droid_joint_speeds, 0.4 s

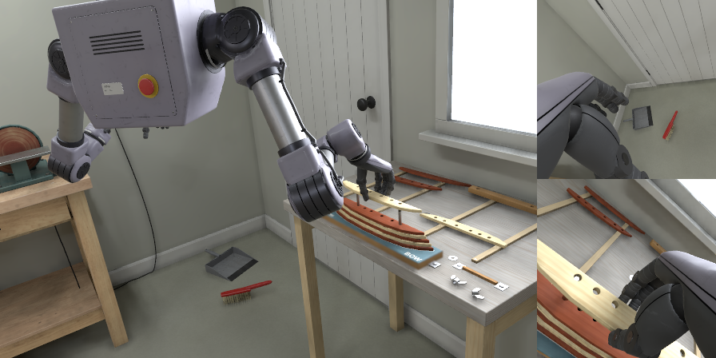R joints -25 25 120 -6 -70 54, 339 -414 123, -1 2 -100, 80 -60 -2, 31, tips 15 22 124, 22 68 126, 5 68 125, -13 67 122, -31 61 109. L joints 4 31 130 26 -92 19, 459 354 294, 1 0 -100, -100 1 -1, 96, tips 15 12 123, 26 -105 124, 5 -106 125, -16 -106 122, -39 -100 104. Torso joints 657. Base. Camera -849 -600 661, 86 36 -36, 34 -93 -13

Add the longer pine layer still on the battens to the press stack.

[0.09, 0.06, -0.08, 0.21, -0.09, -0.05, 0.83, 0.000, 0.000, 0.000, 0.000, 0.000, 0.000, 0.000, 0.000, 0.000, 0.000, 0.000, 0.000, 0.000, 0.000, 0.000, 0.00, 0.00, 0.00, 0.00, 0.00, 0.00, 0.00, 0.000, 0.000, 0.000, 0.000, 0.000, 0.000, 0.000, 0.000, 0.000, 0.000, 0.000, 0.000, 0.000, 0.000, 0.000, 0.000, 0.000, 0.000, 0.000]
